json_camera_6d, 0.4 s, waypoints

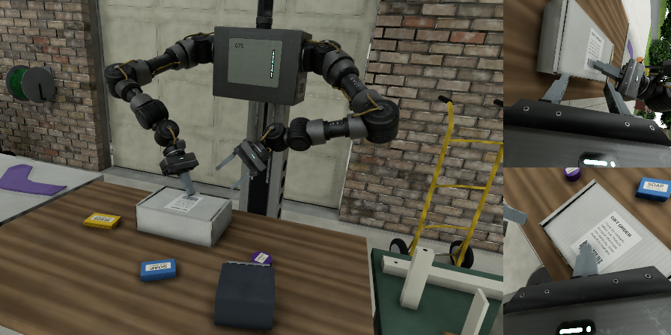R -194 76 980, 40 90 -14, -69 20 -69, 0. L -81 30 992, -79 62 -5, -61 -79 -4, 66. Base. Camera 531, 7 -93 -35
{"right": {"position": [-0.194, 0.076, 0.980], "rotation": [0.597, -0.378, -0.708, -0.693, 0.201, -0.692], "gripper": 0.000}, "left": {"position": [-0.081, 0.030, 0.992], "rotation": [0.060, 0.001, -0.998, -0.615, -0.788, -0.038], "gripper": 0.066}, "base": [0.000, 0.000, 0.000]}

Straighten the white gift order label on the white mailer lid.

{"right": {"position": [-0.194, 0.084, 0.986], "rotation": [0.597, -0.378, -0.708, -0.693, 0.202, -0.692], "gripper": 0.000}, "left": {"position": [-0.049, 0.026, 0.988], "rotation": [-0.179, -0.212, -0.961, -0.656, -0.702, 0.277], "gripper": 0.079}, "base": [0.000, 0.000, 0.000]}
